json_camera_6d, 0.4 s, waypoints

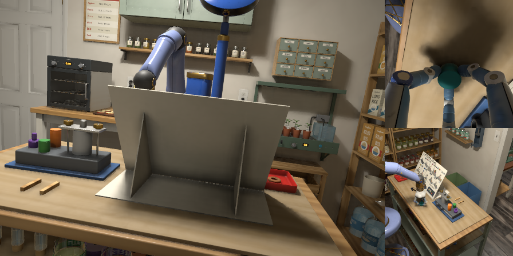R -188 89 945, -11 98 19, -27 15 -95, 32, tips 0 -22 146, 21 13 146, -22 13 146. Base. Camera 313, 11 -98 -18
{"arm": {"position": [-0.188, 0.089, 0.945], "rotation": [0.957, 0.159, -0.244, -0.268, 0.151, -0.951], "gripper": 0.032, "thumb": [0.000, -0.022, 0.146], "index": [0.021, 0.013, 0.146], "middle": [-0.022, 0.013, 0.146]}, "base": [0.000, 0.000, 0.000]}

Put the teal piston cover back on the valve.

{"arm": {"position": [-0.189, 0.071, 0.939], "rotation": [0.957, 0.159, -0.244, -0.268, 0.151, -0.951], "gripper": 0.017, "thumb": [0.000, -0.013, 0.143], "index": [0.009, 0.005, 0.141], "middle": [-0.011, 0.007, 0.141]}, "base": [0.000, 0.000, 0.000]}
